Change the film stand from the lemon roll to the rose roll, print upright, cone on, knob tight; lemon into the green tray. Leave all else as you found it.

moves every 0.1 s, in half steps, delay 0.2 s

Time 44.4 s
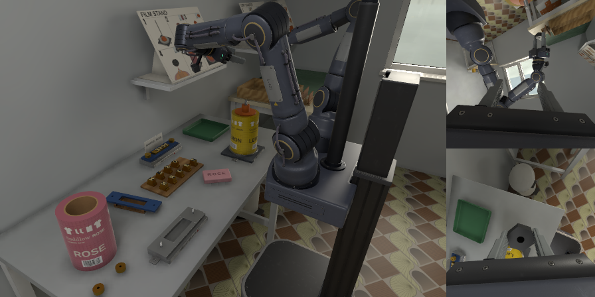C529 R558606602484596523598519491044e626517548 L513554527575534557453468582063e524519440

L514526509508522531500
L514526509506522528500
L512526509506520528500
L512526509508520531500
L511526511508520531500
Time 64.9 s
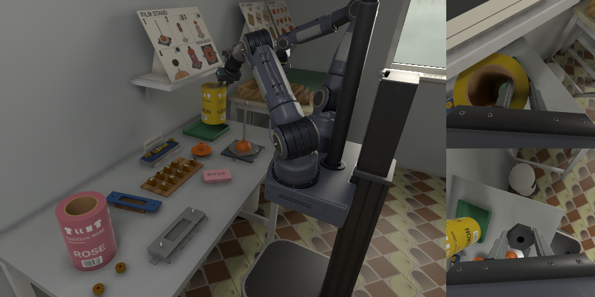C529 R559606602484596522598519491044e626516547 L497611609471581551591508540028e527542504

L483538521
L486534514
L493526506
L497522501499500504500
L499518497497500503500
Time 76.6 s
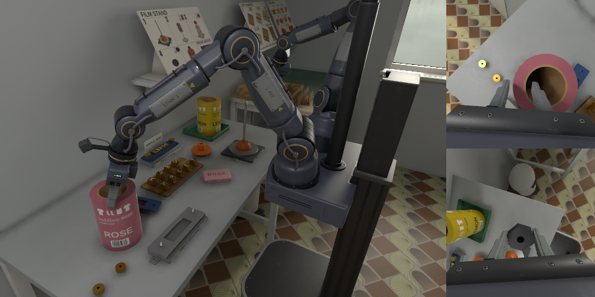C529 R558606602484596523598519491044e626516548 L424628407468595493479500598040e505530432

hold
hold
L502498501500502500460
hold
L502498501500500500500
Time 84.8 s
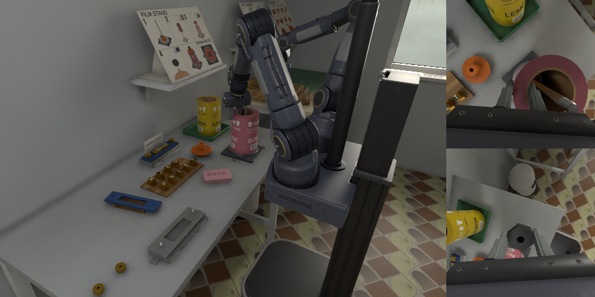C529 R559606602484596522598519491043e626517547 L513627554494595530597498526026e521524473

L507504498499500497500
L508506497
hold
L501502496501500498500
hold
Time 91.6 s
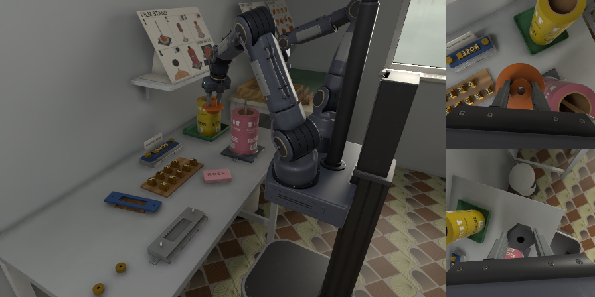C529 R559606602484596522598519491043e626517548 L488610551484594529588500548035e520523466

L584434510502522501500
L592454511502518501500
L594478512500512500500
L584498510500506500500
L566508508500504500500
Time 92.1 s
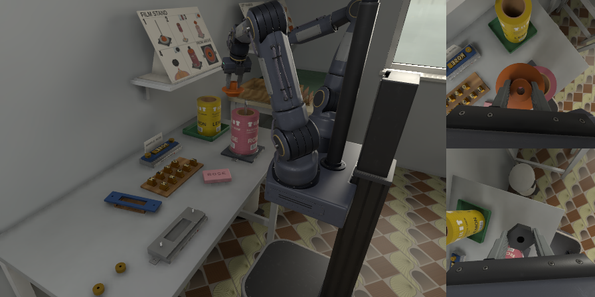C529 R559606602484596522598519491043e626517548 L512591555490594532596501528035e527519460

L544508504
L522504500
L506500496
L501498496
hold
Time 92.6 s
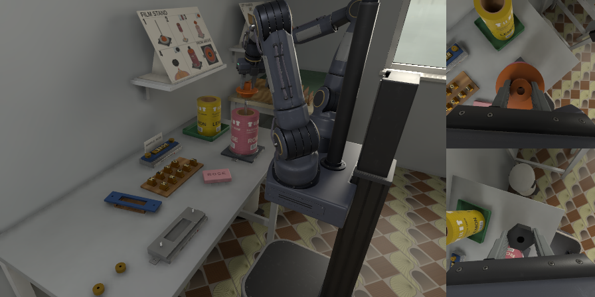C529 R558606602484596522598519491043e626517548 L525593557490594532596501526035e531518462

L501500498
L501512498501500498500
L498526499
L498530499
L499530497
L501534496
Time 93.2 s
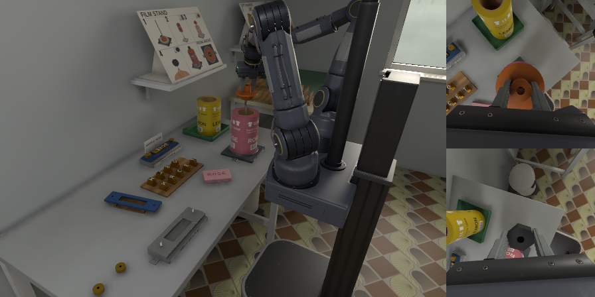C529 R558606602484596522598519491043e626517548 L524597557491594532596500526035e530518463

L501542496
L501548498
L501552498
L501546498
L503534499
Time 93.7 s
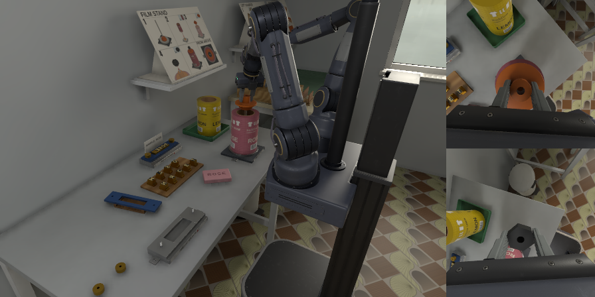C529 R558606602484596522598519491043e626517548 L524609557491594532596500526035e529519467

L503524497
L501520496
L501510498
L501502498
hold
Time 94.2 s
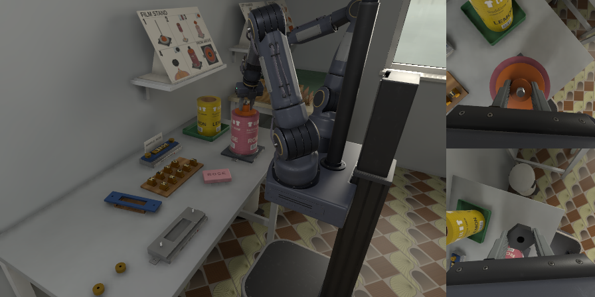C529 R559606602484596522598519491043e626517548 L524618557491594532597500526035e529521471

hold
L501498498500500500525
hold
hold
hold
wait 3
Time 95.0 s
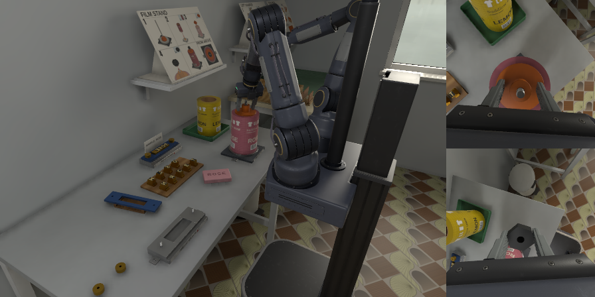C529 R559606602484596522598519491043e626517548 L524618557491594532596500526060e529521472

hold
L504474489
L505450481
L505440476
L502444473
L490458469500494500500
L474474462498488499500
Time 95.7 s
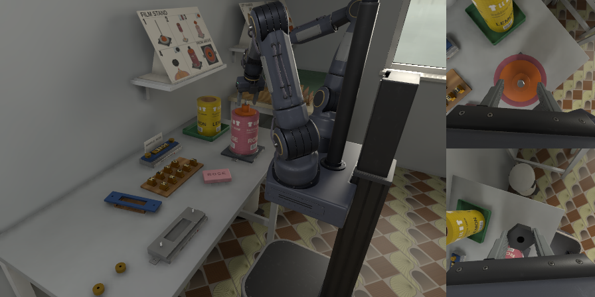C529 R559606602484596522598519491043e626517548 L525611555491594532596500526060e530519465

L455490449498482499500
L440502437498476499500
L431510429499472497500
L426516425499470497500
L425520422498470499500
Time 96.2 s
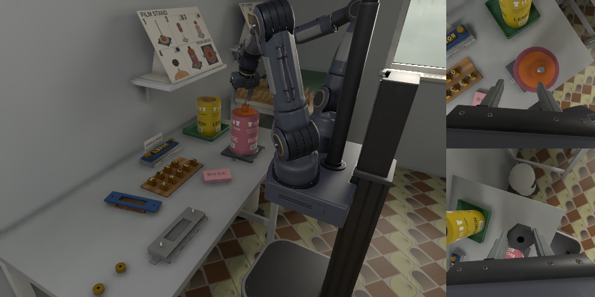C529 R558606602484596522598519491043e626517548 L516603542488595530592500539060e530517453

L426520423496470499500
L428518426496470499500
L426520425498470499500
L431518429498472499500
L439516436498476499500
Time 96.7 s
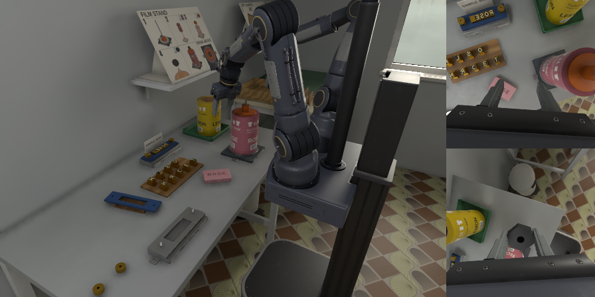C529 R558606602484596522598519491043e626517548 L495609522482596523577499563060e530517442

L454512451497482501500
L470508465497486501500
L486502482
L496500494500498500500
hold
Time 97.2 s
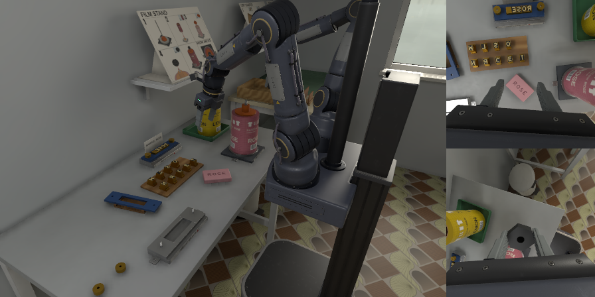C529 R558606602484596522598519491043e626517548 L481613507479596518563500578060e529517438

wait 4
L503498499
hold
hold
R495496490501490498500
R488494481500480496500
R482492474500472496500
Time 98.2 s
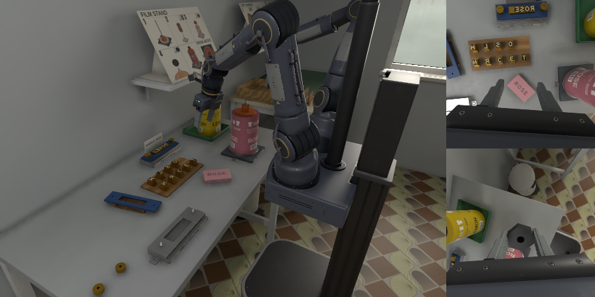C529 R558606602484596522598519491043e626517548 L480613506479596518562500578060e529517438

R477492470498466495500
R477490466498462493500
R477490466500462494500 L503500499
R477490466500464494500
R477490466498464493500
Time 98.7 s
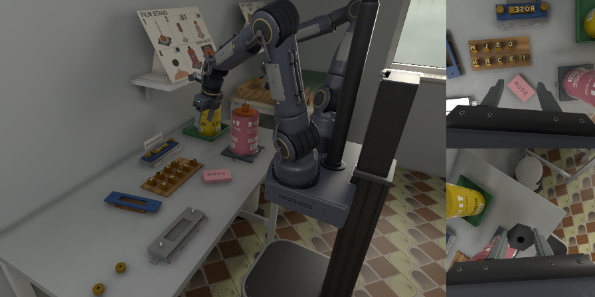C529 R553604595484597517597513518043e626517550 L480613506479596518562500578060e529517438

R478492468498464495500
R478492468498464495500
R479490466498464493500
R479490466498464493500
R479492466498464493500
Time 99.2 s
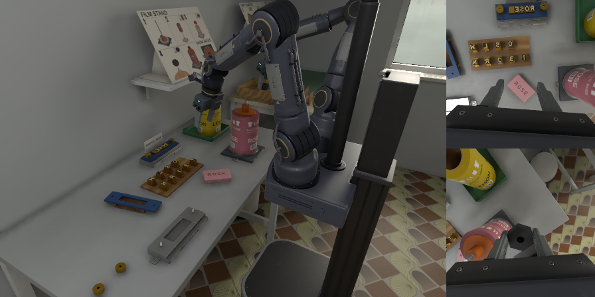C529 R547602586485598511586508551043e625518554 L480613506479596518562500578060e529517438

R478492468500462494500
R480492469500462494500
R479490466498464493500
R479490466498464493500
R478490468498464493500
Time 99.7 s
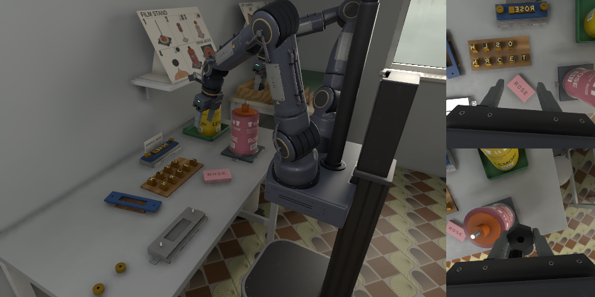C529 R540600577489599506563503578043e621519561 L480613506478596518562500578060e529517438

R478492468498464495500
R479492466500462496500
R477494464500462494500
R474500462498464493500
R469512458498466493500e445522543
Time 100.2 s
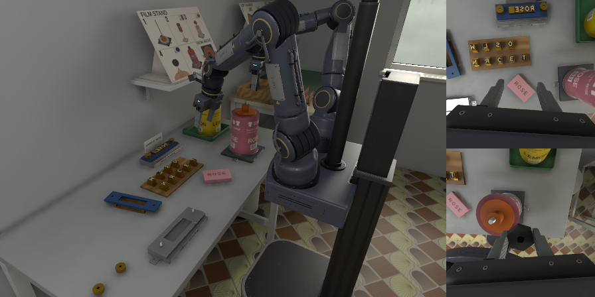C529 R534598568494600501532501595043e614522568 L480613506478596518562500578060e529517438

R466522453500472496500e439526541
R471526459499482497500e447520527
R479524471500492500500e461514513
R491514484
hold
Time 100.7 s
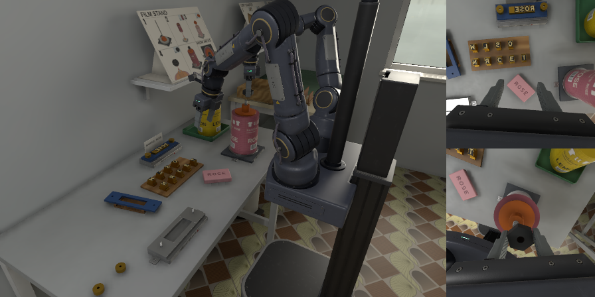C529 R526602557500600500505500600043e600527578 L480613506479596518562500578060e529517438

hold
hold
R502500501
R502502501501500498500
R504504501
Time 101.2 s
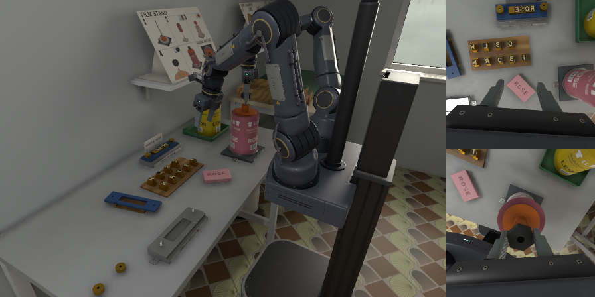C529 R524604556499600500504500600043e598528578 L480613506479596518562500578060e529517438

R504506501
R503508499
R501508498
R501506498
R503508499
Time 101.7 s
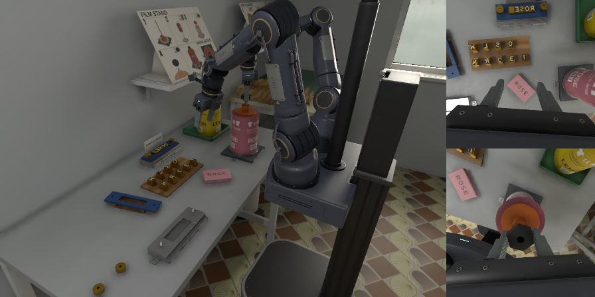C529 R524605556500600500504500600043e597528579 L480613506479596518562500578060e529517438

R503508499
R503508499
R503508499
R502506501
R502506501
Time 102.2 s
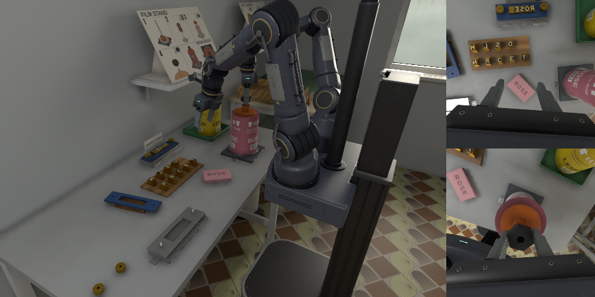C529 R524608556500600500504500600043e596529579 L480613506479596518562500578060e529517438

hold
R502498501
hold
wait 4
R502498501501544498500
R502498501501588498500
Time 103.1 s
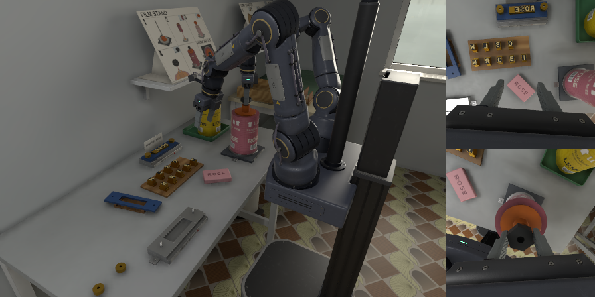C529 R524609556500600500504500600043e596529579 L480613506479596518562500578060e529517438

R502500501500606500500
R502500501500604500500
R502498501501604498500
R502498501500606500500
R502498501502604501500
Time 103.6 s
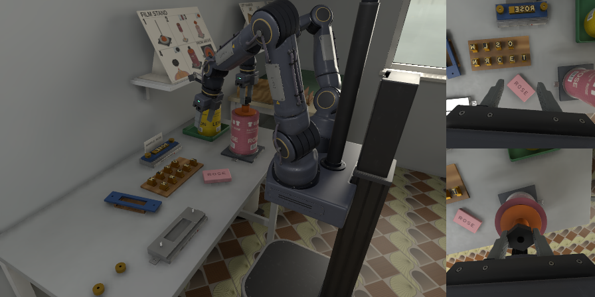C529 R524609556500600500568500573043e596526575 L480613506479596518562500578060e529517438

R502498501503606499500
R502498501501604498500
R502498501503606499500
R502498501503604499500
R502498501501606498500
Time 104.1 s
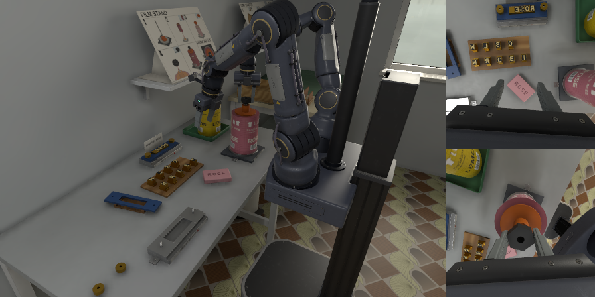C529 R524609556500600499598500482043e597523570 L480613506479596518562500578060e529517438

R502498501501604498500
R502498501501604498500
R502498501501602498500
R502498501501602498500
R502498501501606498500
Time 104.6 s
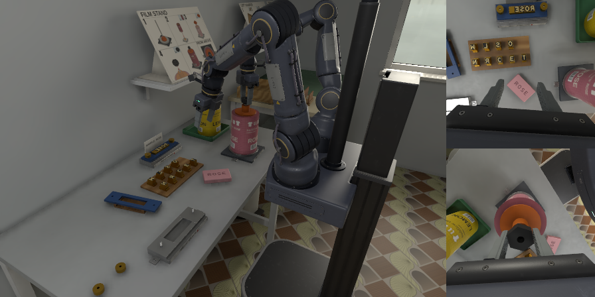C529 R524609556500600500538500407043e597521566 L480613506479596518562500578060e529517438

R502498501501606498500
R502498501501604498500
R502498501501602498500
R502498501501604498500
R502498501500606500500
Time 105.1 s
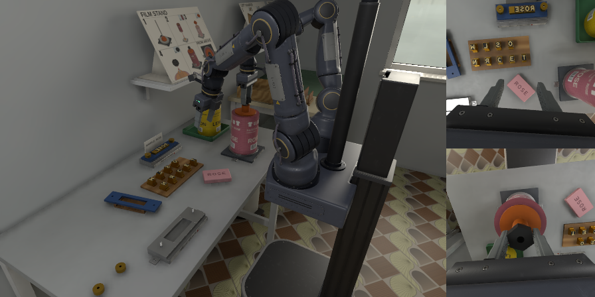C529 R524609556500600500444500417043e596520563 L480613506479596518562500578060e529517438

R502498501500604500500
R502498501501606498500
R502498501501606498500
R502498501501604498500
R502498501501604498500e496498494
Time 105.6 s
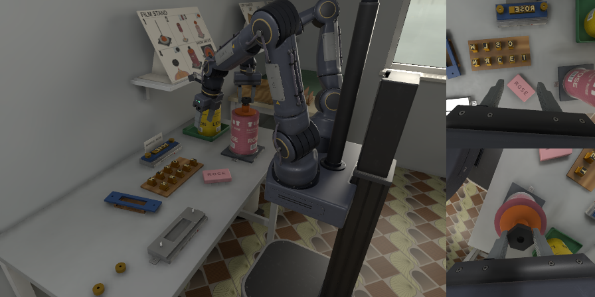C529 R524609556500600500400500492043e596519559 L480613506479596518562500578060e529517438

R502498501501600498500
R502498501501586498500
R502498501501564498513
R502498501501538498500
R502498501501514498500
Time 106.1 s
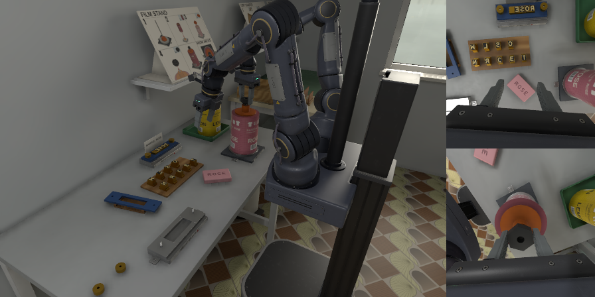C529 R524609556500600500442500581043e596518557 L480613506479596518562500578060e529517438

hold
hold
R503500499
hold
hold
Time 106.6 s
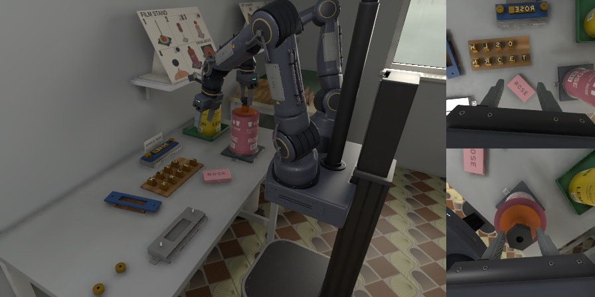C529 R524609556500600500457500590056e595518556 L480613506479596518562500578060e529517438

hold
R503498499500456500500
R503498499500410500500
R503500499499394502500
R503500499498394499500
R502498501500394500500
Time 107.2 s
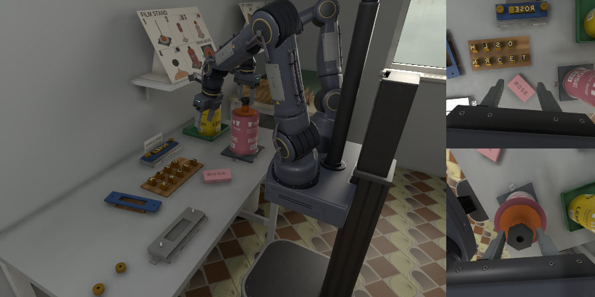C529 R524609556500600500423500564056e595518557 L480613506479596518562500578060e529517438

R502498501500394500500
R503498499498396499500
R501500498498396499500
R501500498500396500500
R503500499500396500500
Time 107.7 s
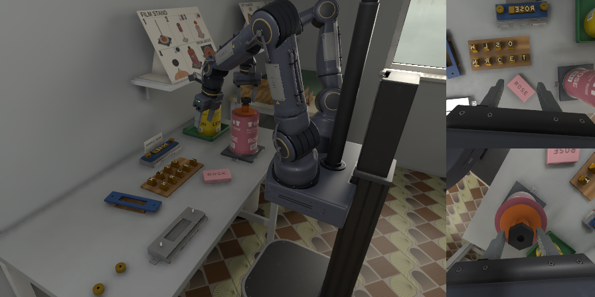C529 R524609556501600500402501479056e596519561 L480613506479596518562500578060e529517438

R503498499500394500500
R503498499500394500500
R503498499498396499500
R503500499498392499500
R502500501499394502500
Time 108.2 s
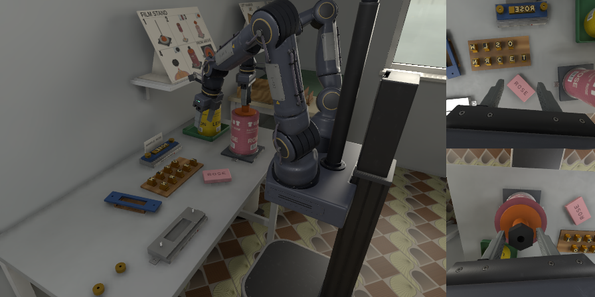C529 R524609556501600500475500403056e596520564 L480613506479596518562500578060e529517438

R503498499499396502500
R503498499500394500500
R500500500500396500500e497510520
R500500500500394500500
R503498499500394500500
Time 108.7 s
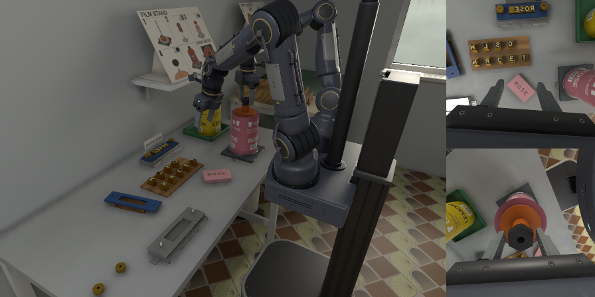C529 R525609556500600500568500427056e596522567 L480613506479596518562500578060e529517438

R503498497500396500500
R503500499500394500500
R502500501500394500500
R501498498498394499500
R501498498498394499500
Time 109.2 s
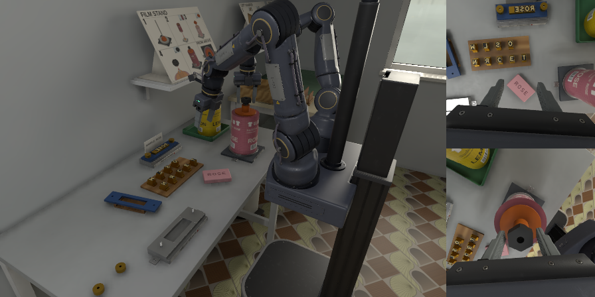C529 R524609556501600500598499518056e596524572 L480613506479596518562500578060e529517438

R503500499499398502460
R503500499499414502460
R503498499500436500460
R500498500500464500500
R500500500500498500500
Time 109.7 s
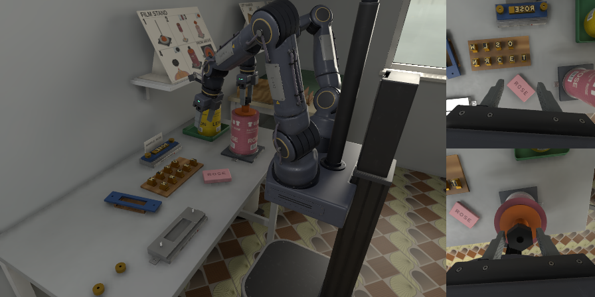C529 R525609556500600500546500589056e596527576 L480613506479596518562500578060e529517438

R502500501500546500460
R502500501500586500490
R502500501502602501490
R502500501502608501490
R503500499501604498500
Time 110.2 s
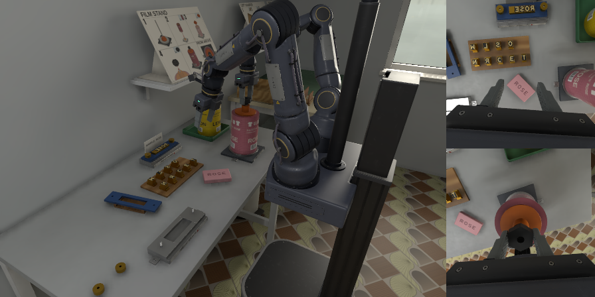C529 R524609556500600500573500568043e596526575 L480613506479596518562500578060e529517438

R503500499501604498500
R503500499501606498500
R502500501501606498500
R502500501501606498500
R502500501501606498500
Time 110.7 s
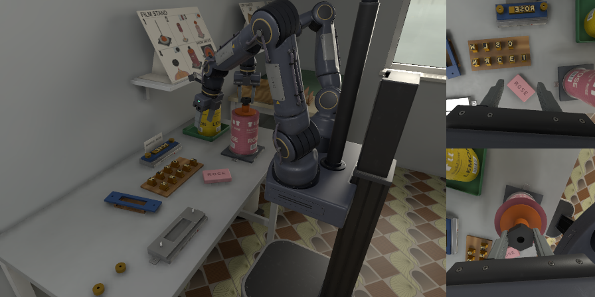C529 R524609556500600500597500476043e596523570 L480613506479596518562500578060e529517438

R502500501501604498500e497498492
R502500501501606498500
R500500500501604498500
R500500500501604498500
R500500500502604501500
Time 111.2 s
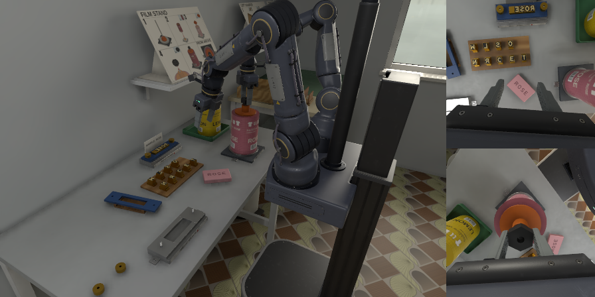C529 R525609556500600500531500405043e596522567 L480613506479596518562500578060e529518438

R502500501502604501500
R502500501503606499500
R501500503503604499500
R501500503503606499500
R501498503503606499500
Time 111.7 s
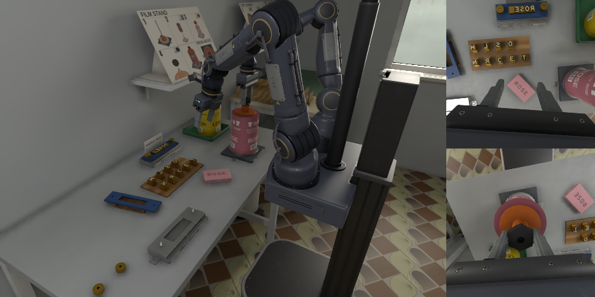C529 R525609556500600499438500422043e596520563 L480613506479596518562500578060e529518438

R501498503501606498500
R501498503501606498500
R501498503501608498500
R501498503501608498500
R501498503501606498500
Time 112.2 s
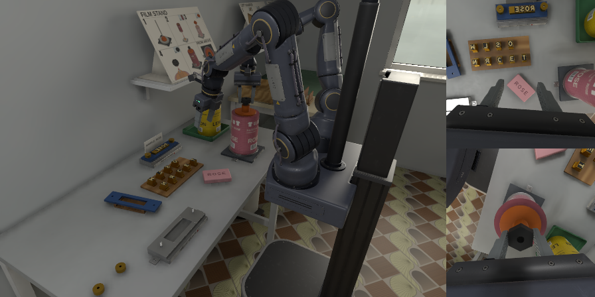C529 R524609555500600499401500510043e596519560 L480613506479596518562500578060e529518438

R501498503501602498500
R504498501501584498500
R504498501501568498513
R504498501501538498500
hold
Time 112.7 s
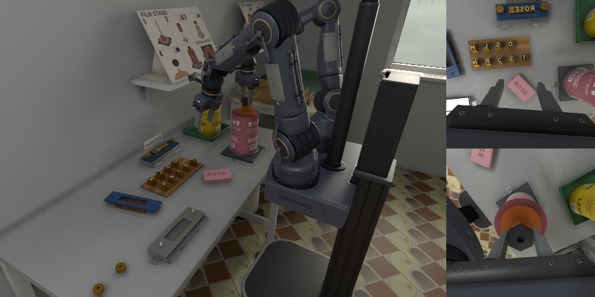C529 R524609556500600500447500585043e596518556 L480613506479596518562500578060e529518438

R504498501501502498500
hold
hold
R501500498
hold
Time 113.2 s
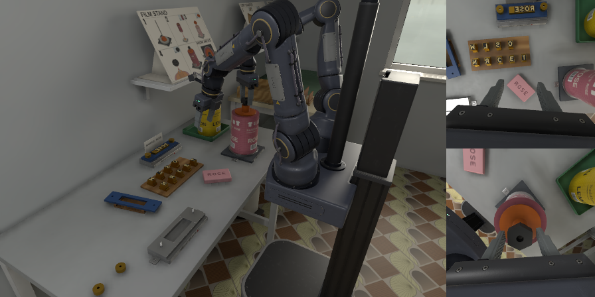C529 R525609556500600500457500590056e595518555 L480613506479596518562500578060e529518438

hold
hold
R503498499500454500500
R503498499500408500500
R502500501498392499500
R503500499498390499500
